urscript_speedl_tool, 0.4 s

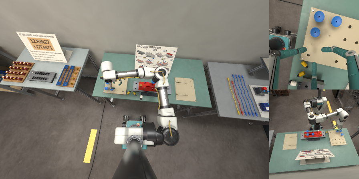R -187 816 360, 1 100 0, 37 0 93, 49, tips 0 -31 200, 27 16 199, -27 16 199. Base. Camera 954, 0 93 36, 100 0 0

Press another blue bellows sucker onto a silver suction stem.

speedl(in_tool([0.086, -0.044, 0.098, 0.01, 0.00, 0.03]), a=5)
rq_move(183)
set_thumb([0.000, 0.000, 0.000])
set_index([0.000, 0.000, 0.000])
set_middle([0.000, 0.000, 0.000])
set_base([0.000, 0.000, 0.000])
